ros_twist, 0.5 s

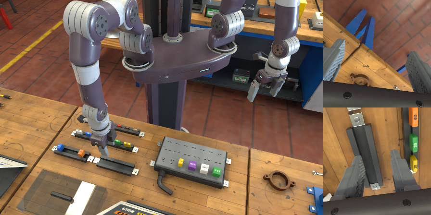R 299 -382 88, 0 1 -100, -83 56 0, 41. L 318 252 216, 0 0 -100, 0 100 0, 94. Base. Camera 816 -320 855, -64 20 -74, 29 96 0

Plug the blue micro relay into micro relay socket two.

right_twist: {linear: {x: -0.103, y: -0.206, z: -0.006}, angular: {x: 0.00, y: 0.00, z: 0.00}}
right_gripper: {position: 0.041}
left_twist: {linear: {x: 0.000, y: -0.001, z: 0.000}, angular: {x: 0.00, y: 0.00, z: 0.00}}
left_gripper: {position: 0.094}
cmd_vel: {linear: {x: 0.000, y: 0.000}, angular: {z: 0.000}}
